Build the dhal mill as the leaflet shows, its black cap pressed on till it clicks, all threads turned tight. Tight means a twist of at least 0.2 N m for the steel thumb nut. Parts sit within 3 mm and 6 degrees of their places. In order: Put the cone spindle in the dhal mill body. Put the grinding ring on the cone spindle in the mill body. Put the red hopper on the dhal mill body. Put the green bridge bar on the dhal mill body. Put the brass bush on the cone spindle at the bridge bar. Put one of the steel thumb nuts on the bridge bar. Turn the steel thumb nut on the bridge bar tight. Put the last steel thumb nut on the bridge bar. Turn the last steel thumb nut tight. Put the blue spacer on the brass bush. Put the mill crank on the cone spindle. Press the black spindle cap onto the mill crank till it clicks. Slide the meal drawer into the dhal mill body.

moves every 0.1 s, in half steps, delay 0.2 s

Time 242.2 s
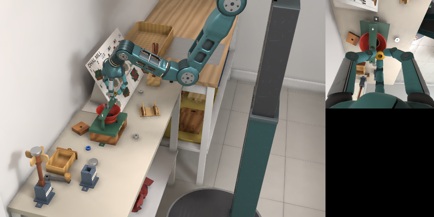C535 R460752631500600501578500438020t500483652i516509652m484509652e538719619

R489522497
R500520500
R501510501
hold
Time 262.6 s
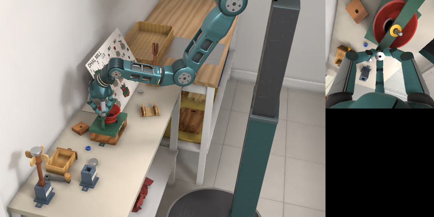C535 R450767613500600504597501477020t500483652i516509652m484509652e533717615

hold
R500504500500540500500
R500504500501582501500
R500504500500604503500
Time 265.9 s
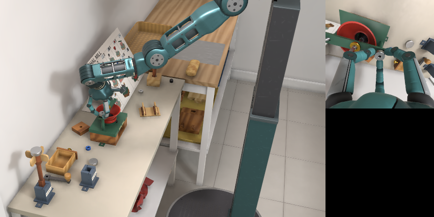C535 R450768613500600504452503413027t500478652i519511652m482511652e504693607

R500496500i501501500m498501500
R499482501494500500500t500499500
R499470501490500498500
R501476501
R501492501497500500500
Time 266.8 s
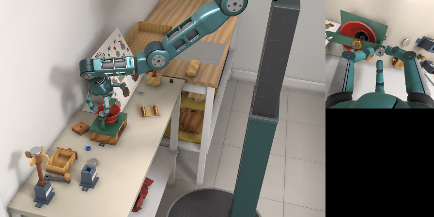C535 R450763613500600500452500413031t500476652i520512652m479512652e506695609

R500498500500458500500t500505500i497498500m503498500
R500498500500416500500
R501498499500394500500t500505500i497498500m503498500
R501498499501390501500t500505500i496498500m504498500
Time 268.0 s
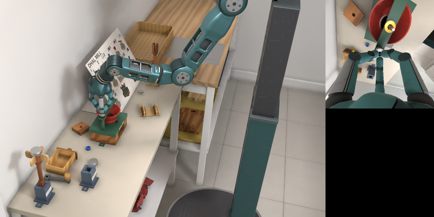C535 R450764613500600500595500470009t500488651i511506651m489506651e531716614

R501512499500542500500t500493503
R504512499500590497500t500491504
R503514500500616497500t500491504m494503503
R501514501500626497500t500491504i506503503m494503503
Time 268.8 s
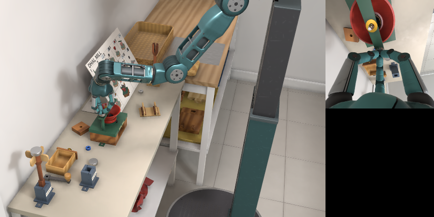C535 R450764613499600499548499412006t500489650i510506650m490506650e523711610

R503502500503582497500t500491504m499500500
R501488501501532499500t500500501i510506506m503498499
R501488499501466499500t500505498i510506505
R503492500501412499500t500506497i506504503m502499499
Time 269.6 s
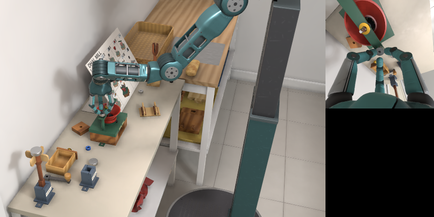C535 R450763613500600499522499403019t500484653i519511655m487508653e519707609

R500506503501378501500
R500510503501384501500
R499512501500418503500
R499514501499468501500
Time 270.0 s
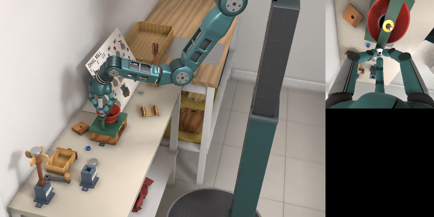C535 R450764613501600500593500464015t500484652i513508653m487508653e530715614

R500514500499530499500
R500516500500582497500
R500514497500612497500
R500514497501624499500m501499500
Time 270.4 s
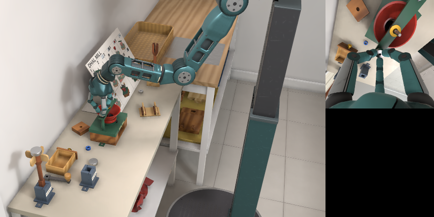C535 R450765613500600500596500473014t500484652i513507652m486508653e532716616

R500514497501628499500i501501501
R499514499501628499500
R499514499501628499500
R499512499501626499500
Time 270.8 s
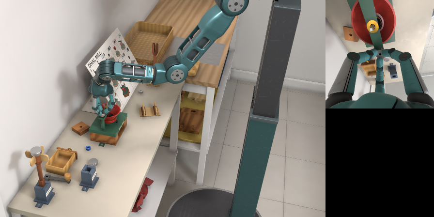C535 R450765613500600499543499410014t500484652i513508652m486508652e524711611

R499502499501592499500i501500502
R499490499
R499486499503478497500t500501500
R500490500503420500500
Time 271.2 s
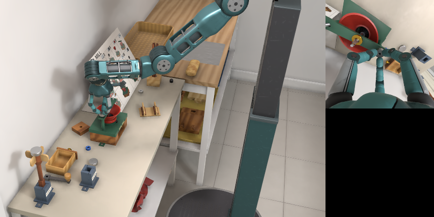C535 R450765613499600499472499404014t500484653i513508652m487508652e510700608

R506496500501386501500i499500499
R507498502501378501500
R503498503500378500500
R500502503500378500500
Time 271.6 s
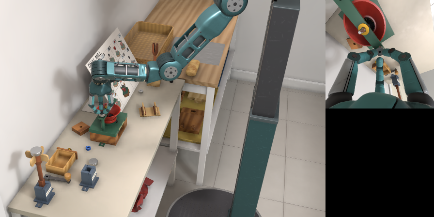C535 R450763613500600499529499404014t500485653i514508653m487507652e518707609

R499506501500378500500
R500510503501380501500
R500512503500410503500
R500514503500456503500
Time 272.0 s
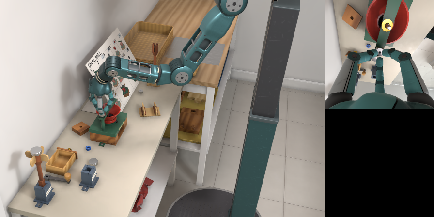C535 R450763613501600499587499451014t500485653i513508652m487507652e530715613

R500514500500518500500
R500514500500574497500
R500516500500610497500
R501514499500624497500
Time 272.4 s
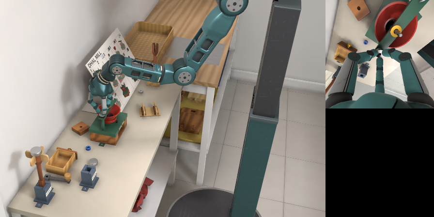C535 R450765613499600500597501476014t500485653i513508652m487508652e533716616

R501514499501626499500t500499500i500500501m500500501
R499514499501626499500
R499514499501626499500
R499512499501628499500m499501501
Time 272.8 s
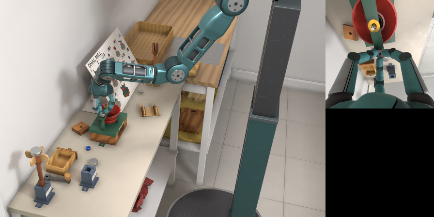C535 R450765613499600499547499412014t500485652i513508652m487507652e525712611

R499504499503602497500
R499492499503554497500i500500502
R500486500m498501501
Rm499500500
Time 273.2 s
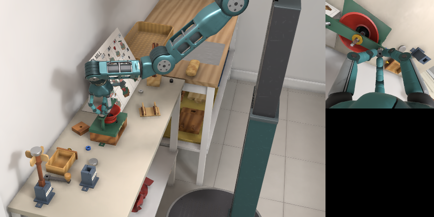C535 R450765613499600499473499404014t500484653i513508652m487507652e511700608

Ri500500499
hold
Ri500500499
R497500500501474499500
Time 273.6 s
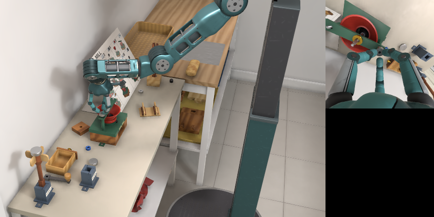C535 R450763613500600500470500405015t500484653i513508653m486508653e510699608

R497502500501428499500
R500502500500392500500
R504500502500378500500
R504498502500376500500
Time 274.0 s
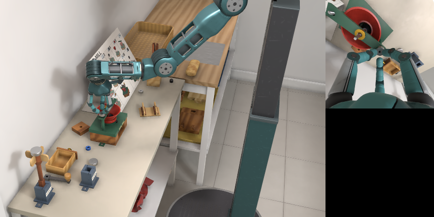C535 R450763613501600500502500400015t500484653i513508653m486508653e513702608

R503500503500376500500
R500504503500376500500
R499510501500378500500
R499512501499404501500
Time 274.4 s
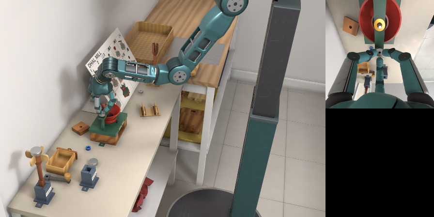C535 R450763613501600500579499439015t500484653i513508653m486508653e527713612

R501514501499450501500
R501514501500510500500
R503514500501568499500m501500500
R503514500501606499500
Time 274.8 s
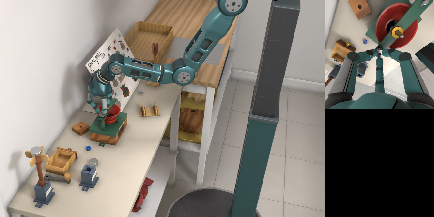C535 R450765613500600500599500488015t500484653i513508652m486508653e533716616

R500514500501622499500
R500514500501626499500t500501500
R500514500501628499500
R500512500501628499500
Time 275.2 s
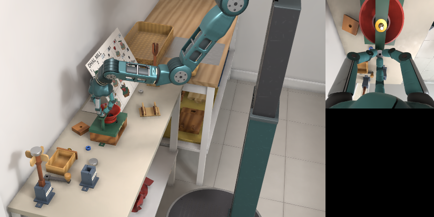C535 R450765613500600500567500425015t500484653i513508652m487508652e528714612

R499512499503628497500i500500502
R500504500504604499500
R500492500504558499500
R499488501501498499500
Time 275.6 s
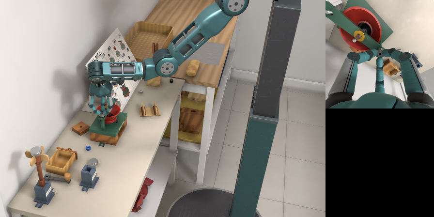C535 R450765613500600499485499401014t500484653i513508652m487508652e514703608

R499488501501436499500
R503494500501396499500i500500499
R504498502500380500500
R504498502500376500500
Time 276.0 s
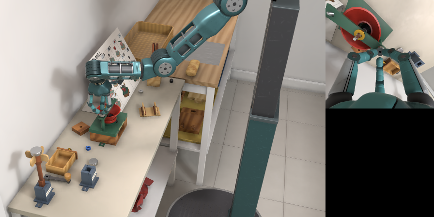C535 R450763613501600500501500400014t500485653i513508654m487508653e513702608

R503500503500376500500
R500504503500376500500
R500510503500376500500
R499512501500400503500
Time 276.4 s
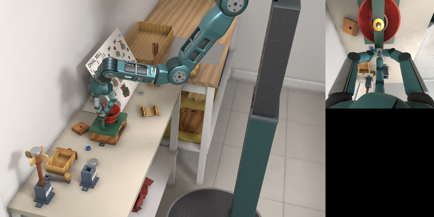C535 R450763613501600500577499437014t500485653i513508653m487508653e527713612

R500514503500444503500
R501514501500504500500
R501514501500564497500
R500514500500604497500
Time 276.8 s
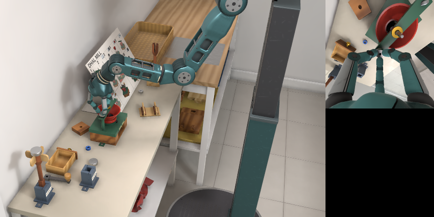C535 R450765613500600501599500488014t500485653i513508652m487508653e533717616

R500514500501622499500
R500514500501626499500
R500514500501628499500
R500514500503628500500
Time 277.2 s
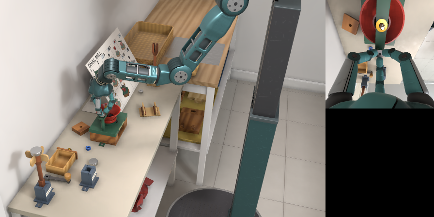C535 R450765613500600499576499435014t500485653i513508652m487507652e528714612

R500512500504626499500t500499500
R499506501503608497500i500500501m499501501
R499494501503564497500
R499486501503506497500
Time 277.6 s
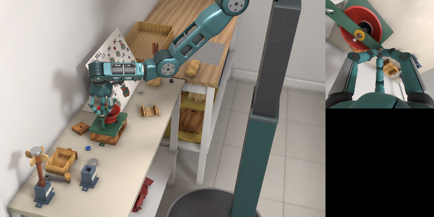C535 R450765613499600499488499401014t500484653i513508652m487507652e514703608

R500488500501442499500i500500501
R504494502500398500500t500501500i499500500
R507498502500380500500
R504498502500376500500i500500499
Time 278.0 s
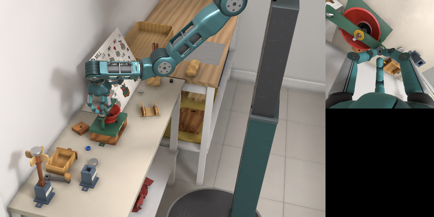C535 R450763613501600500498500400015t500484653i514508653m486508653e512702608

R501500501500376500500
R500504503500376500500
R499508501500376500500
R500512503500394503500
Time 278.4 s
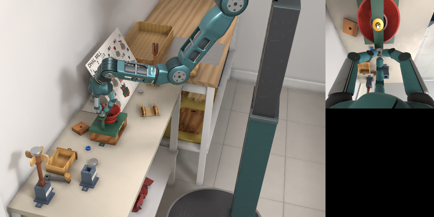C535 R450763613501600500569499427014t500485653i513508652m486508653e526713611

R500514503500440503500
R501516501500498500500
R501514501500558497500m501500500
R501514501500600497500
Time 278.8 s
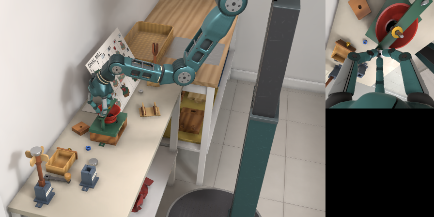C535 R450765613500600500599500488014t500485653i513508652m486508653e533717616

R500514500501620499500i500500501
R500514500501626499500
R500512500501628499500
R500512500503628497500
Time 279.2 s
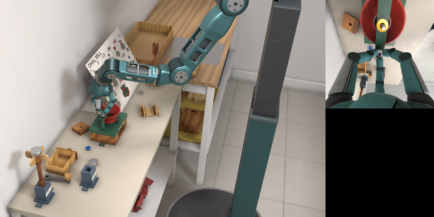C535 R450765613500600499570500429014t500485653i513508652m487508652e528714613

R499512501503628497500
R499508501504612499500
R499496501504568499500t500499500
R499486501503512497500
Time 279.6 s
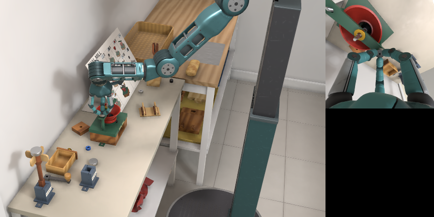C535 R450765613500600499489499401014t500485653i513508652m487508652e514703608

R499488501501448499500
R503494500500400500500
R507498502500380500500t500501500
R504496502500378500500
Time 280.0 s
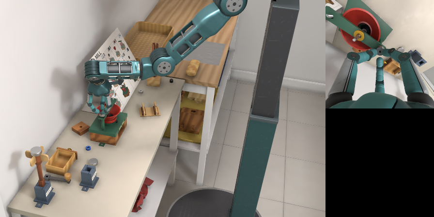C535 R449763613501600500486500401015t500484653i513508653m487508653e512701608

R501500501500378500500
R500504503500376500500
R500508503500376500500
R500512503500390503500
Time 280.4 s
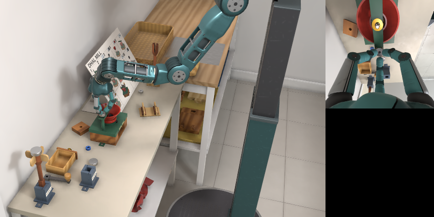C535 R450763613501600500574499433014t500485653i513508653m487508653e526712611

R500514503500434503500
R501514501500490500500
R503514500500554497500
R503516500500598497500
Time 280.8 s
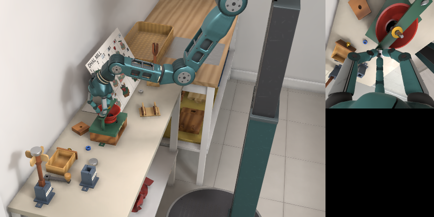C535 R450765613500600500599500489014t500485653i513508653m487508653e533717616

R500514500501620499500
R500514500501624499500
R500514500501628499500
R499514501503628497500
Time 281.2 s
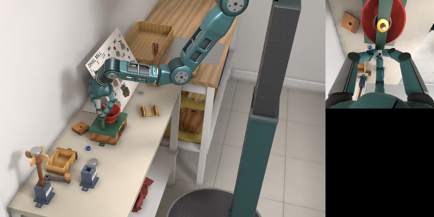C535 R450765613500600499571499430014t500485653i513508652m487507652e529714613

R499512501503628497500
R499508501504616499500
R499496501504574499500m499501501
R499486501
